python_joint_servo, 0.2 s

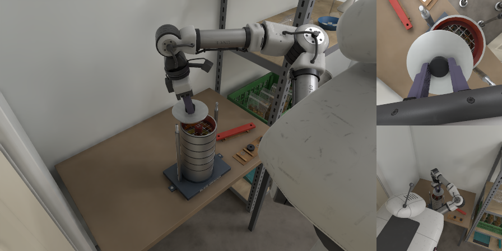R joints 57 116 -77 112 -61 105 0, 627 -2 290, -13 -19 -97, -86 52 1, 31. Torso joints 676. Base. Camera 116 394 809, 58 -44 -68, -62 -79 -2
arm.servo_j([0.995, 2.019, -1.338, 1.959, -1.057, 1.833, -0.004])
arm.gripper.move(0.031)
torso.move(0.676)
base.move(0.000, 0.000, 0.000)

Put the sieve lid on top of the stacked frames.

arm.servo_j([0.996, 2.016, -1.340, 1.961, -1.058, 1.831, -0.003])
arm.gripper.move(0.000)
